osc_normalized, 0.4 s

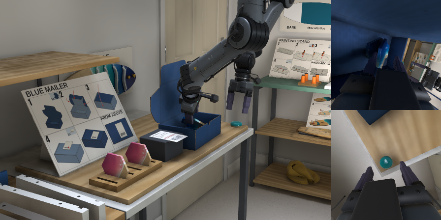R 116 -234 94, 12 17 -98, 82 -58 0, 78. L 271 -21 112, 9 -64 -76, -21 -76 62, 47. Base. Camera -61 1681 589, 24 -94 -25, -97 -25 -1

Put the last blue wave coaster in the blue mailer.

[0.000, 0.000, 0.000, 0.000, 0.000, 0.000, -0.66, 0.001, 0.002, -0.002, 0.000, 0.000, 0.000, -1.00, 0.000, 0.000, 0.000]
